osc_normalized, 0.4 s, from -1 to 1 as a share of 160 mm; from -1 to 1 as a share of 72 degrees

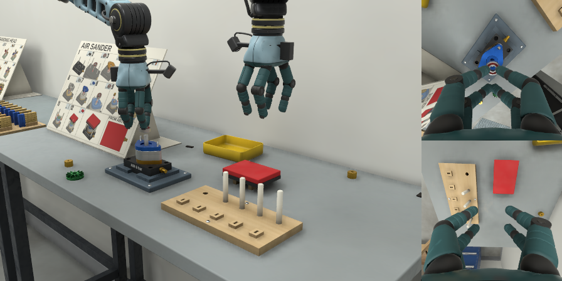R 424 -262 1069, 0 0 -100, 100 5 0, 44, tips 18 -30 131, 19 30 131, -19 31 131, -19 -31 131. L 322 17 1006, 1 -1 -100, -76 -65 0, 9, tips 19 14 129, 19 -11 129, -19 -5 130, -19 5 130. Base. Camera -238 -785 1258, 67 68 -29, 71 -70 -1

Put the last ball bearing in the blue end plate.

[0.000, 0.000, 0.000, 0.000, 0.000, 0.000, 0.21, 0.000, 0.000, 0.000, 0.000, 0.000, 0.000, 0.000, 0.000, 0.000, 0.000, 0.000, 0.000, 0.004, 0.004, -0.037, -0.018, -0.019, 0.000, 1.00, 0.000, 0.000, 0.000, 0.000, 0.000, 0.000, 0.000, 0.000, 0.000, 0.000, 0.000, 0.000, 0.000, 0.000, 0.000]
